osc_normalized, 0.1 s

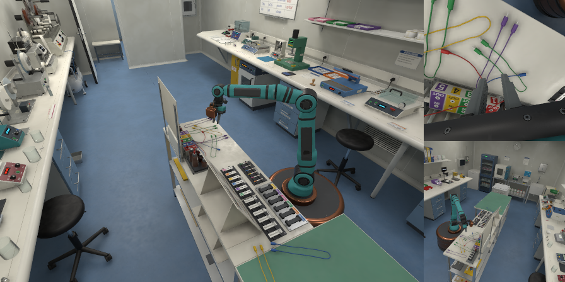R 605 -401 155, 14 12 -98, -66 75 -1, 24. Camera 1104 882 981, -28 -76 -59, -94 35 -1

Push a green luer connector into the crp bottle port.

[0.018, -0.025, -0.070, -0.076, 0.048, 0.132, 0.56]
